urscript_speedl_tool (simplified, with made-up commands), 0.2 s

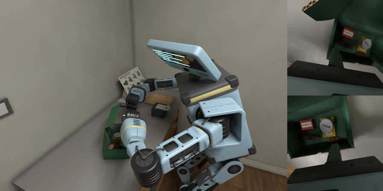R -121 658 862, -21 98 -8, 0 8 100, 0. L -139 646 684, -32 94 8, -1 -9 100, 0. Base. Camera 754, -1 44 90, 100 2 0

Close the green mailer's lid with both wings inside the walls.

right: speedl(in_tool([-0.014, 0.009, 0.188, 0.09, 0.04, 0.02]), a=5)
right: rq_move(255)
left: speedl(in_tool([-0.008, 0.062, 0.095, -0.45, 0.30, -0.16]), a=5)
left: rq_move(255)
set_base([0.000, 0.000, 0.00])
